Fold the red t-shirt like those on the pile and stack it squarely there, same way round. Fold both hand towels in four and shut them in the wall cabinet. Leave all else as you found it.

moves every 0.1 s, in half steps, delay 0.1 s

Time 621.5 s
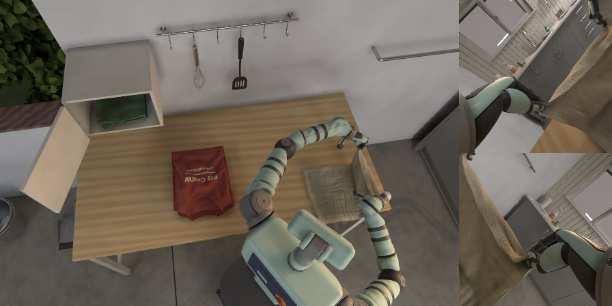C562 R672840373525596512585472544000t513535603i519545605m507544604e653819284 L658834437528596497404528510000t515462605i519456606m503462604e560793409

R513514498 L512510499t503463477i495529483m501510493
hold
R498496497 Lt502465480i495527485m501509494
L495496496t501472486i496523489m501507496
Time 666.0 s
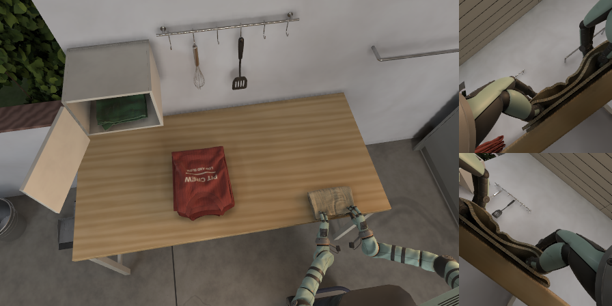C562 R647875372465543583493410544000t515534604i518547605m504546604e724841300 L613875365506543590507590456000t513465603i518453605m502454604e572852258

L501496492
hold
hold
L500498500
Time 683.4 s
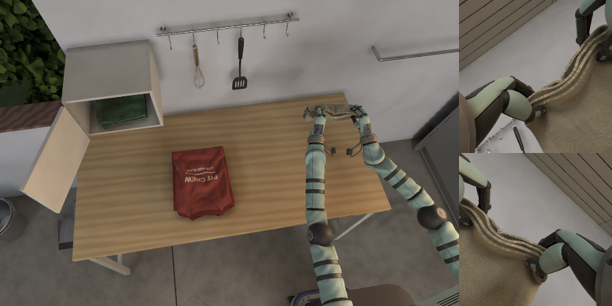C562 R624763439471532590500406534005t514532603i517549606m504549605e682777333 L589763439509534594500594466005t514469604i518451605m504450605e581784318

hold
hold
R504492492504500499500 L504490488506500498500
R504490488512500499500 L501486484512500499500
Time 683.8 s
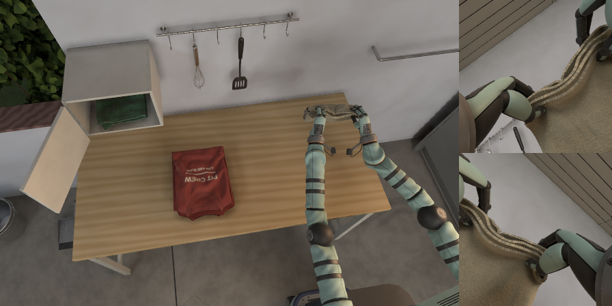C562 R624763439471532590500406533005t514532603i517549606m504549605e682777333 L589763439509533594500594466005t514469604i518451605m504450605e581784318

R505490487514500500500 L500488483513500501500
R505488487514500502500 L501490484513500501500
R504488488514500502500i499474487 L500490486514500500500
R502488486514500500500 L500490486516498501500
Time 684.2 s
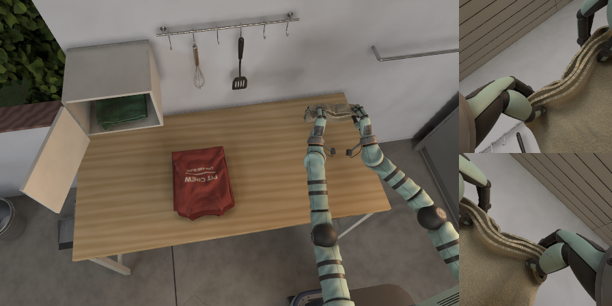C562 R624761438471522593500403523005t514532603i517550606m504549605e682778333 L589761438510523597500597477005t515468603i518451605m504450605e587788318

R502488486514500500500 L501488484514498500500
R502490486513500501500 L501488484513500501500
R502492489508500501500m500487493 L501492487508500501500
L500494490
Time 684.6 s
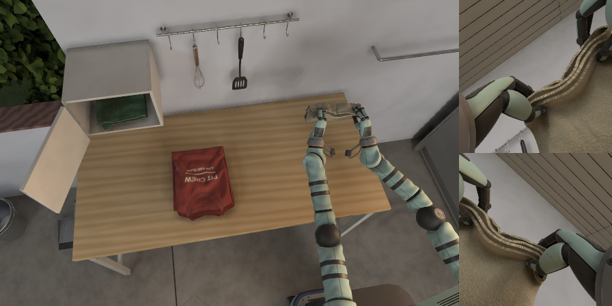C562 R624759437471514595500401515005t514532603i517550606m505549605e682779333 L589759436509515598499599485005t515468603i518451605m504450605e589788318

R503496491502500499500 L499496491502500499500
R503496491
hold
hold
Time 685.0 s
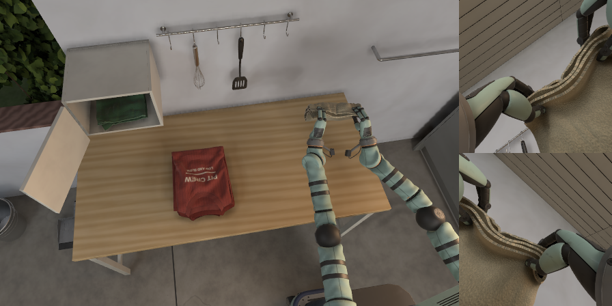C562 R624759437471513595500401514004t515532603i518550606m506549605e682779333 L589759436509514599500599486005t515468603i518451605m504450605e590788318

hold
hold
hold
hold
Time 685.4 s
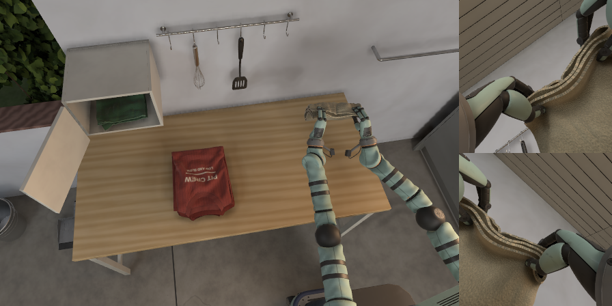C562 R624759437471513595500401514004t515532603i518550606m506549605e682779333 L589759436509514599500599486005t515468603i518451605m504450605e590788318

hold
hold
hold
hold
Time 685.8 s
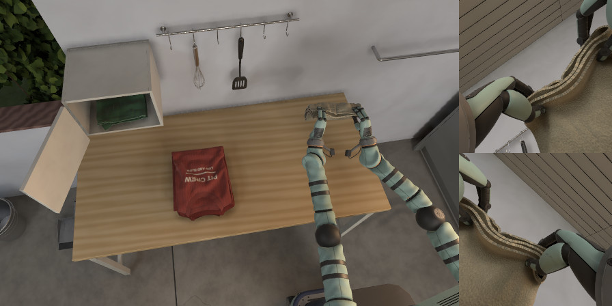C562 R624759437471513595500401514004t515532603i518550606m506549605e682779333 L589759436509514599500599486005t515468603i518451605m504450605e590788318

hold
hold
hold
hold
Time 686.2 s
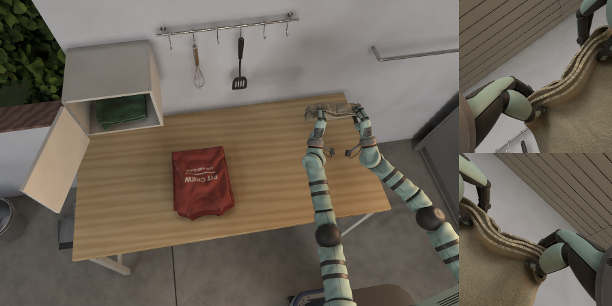C562 R624759437471513595500401514004t515532603i518550606m506549605e682779333 L589759436509514599500599486005t515468603i518451605m504450605e590788318

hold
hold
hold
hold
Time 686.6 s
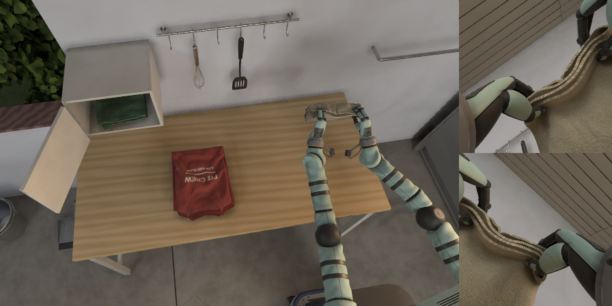C562 R624759437471513595500401514004t515532603i518550606m506549605e682779333 L589759436509514599500599486005t515468603i518451605m504450605e590788318

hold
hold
B501504500
B501509501
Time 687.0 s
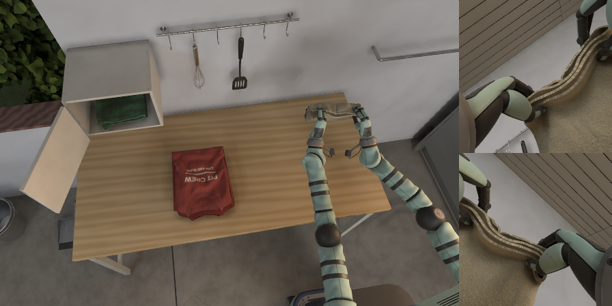C562 R624759437471513595500401514004t515532603i518550606m506549605e682779333 L589759436509514599500599486005t515468603i518451605m504450605e590788318

B502515502
B503521503
B504527503
B505533503
